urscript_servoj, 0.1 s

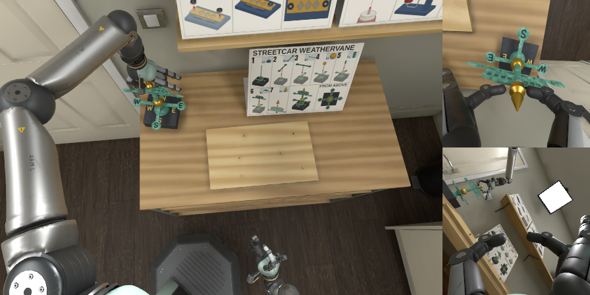R joints 16 14 -59 31 -42 104 -8, 388 -57 949, 36 69 62, -7 -65 76, 32, tips 0 -26 129, 23 102 129, 0 24 131, -23 103 129. L joints 100 63 -114 63 -78 11 44, 534 587 1098, 1 -1 -100, -69 72 -1, 32, tips 0 25 129, 23 -103 129, 0 -24 130, -23 -103 129. Torso joints 927. Base. Camera 335 71 1960, 21 19 -96, 66 -75 -1
servoj([0.2794, 0.2490, -1.0347, 0.5469, -0.7324, 1.8163, -0.1410]) # right
rq_move(191) # right
set_thumb([0.000, -0.026, 0.129]) # right
set_index([0.023, 0.102, 0.129]) # right
set_middle([0.000, 0.024, 0.131]) # right
set_ring([-0.023, 0.103, 0.129]) # right
servoj([1.7374, 1.0995, -1.9850, 1.1000, -1.3552, 0.1924, 0.7662]) # left
rq_move(191) # left
set_thumb([0.000, 0.025, 0.129]) # left
set_index([0.023, -0.103, 0.129]) # left
set_middle([0.000, -0.024, 0.130]) # left
set_ring([-0.023, -0.103, 0.129]) # left
set_torso([0.927])
set_base([0.000, 0.000, 0.0000])

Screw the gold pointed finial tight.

servoj([0.2780, 0.2547, -1.0312, 0.5602, -0.7503, 1.8096, -0.1560]) # right
rq_move(190) # right
set_index([0.023, 0.103, 0.129]) # right
servoj([1.7418, 1.0941, -1.9894, 1.0876, -1.3602, 0.1983, 1.2186]) # left
rq_move(192) # left
set_thumb([0.000, 0.026, 0.129]) # left
set_index([0.023, -0.102, 0.129]) # left
set_middle([0.000, -0.024, 0.131]) # left
set_ring([-0.023, -0.102, 0.129]) # left
set_torso([0.925])
set_base([0.000, 0.000, -0.0003])
